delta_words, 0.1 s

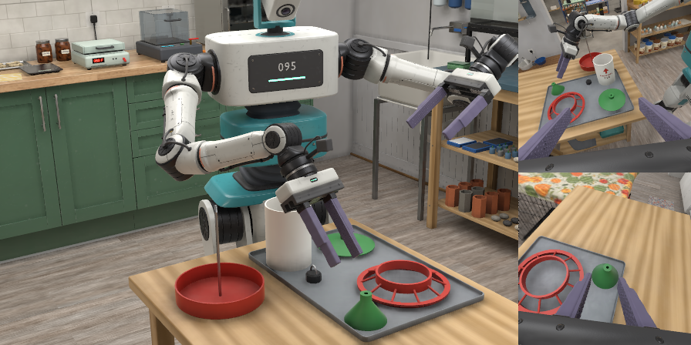R 144 592 1261, 42 75 -50, -76 0 -65, 50. L 377 442 1611, -72 60 -34, -39 4 92, 128. Base. Camera 708, -1 32 95, 100 3 0

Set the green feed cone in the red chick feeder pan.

R right 13 down 5 near 18 tipnear 1 tipright 1 L right 0 B500500500
